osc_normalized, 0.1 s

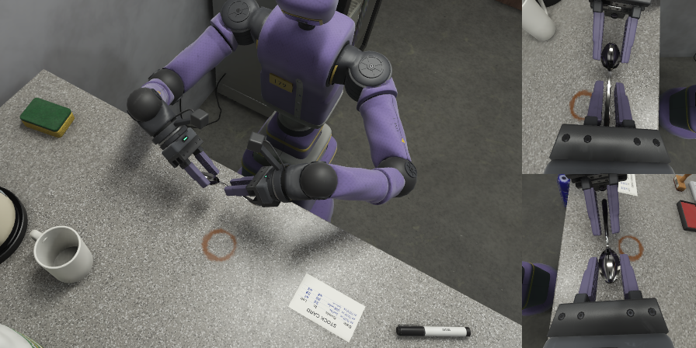R 451 -6 1004, 13 85 -52, 94 5 33, 28. L 447 51 1007, 24 -80 -54, -94 -5 -33, 14. Camera 803 267 1786, -45 -21 -87, -50 86 6

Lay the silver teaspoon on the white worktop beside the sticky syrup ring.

[0.000, 0.000, 0.000, 0.000, 0.000, 0.000, 0.26, -0.001, -0.002, 0.002, 0.000, 0.000, 0.000, 0.45]
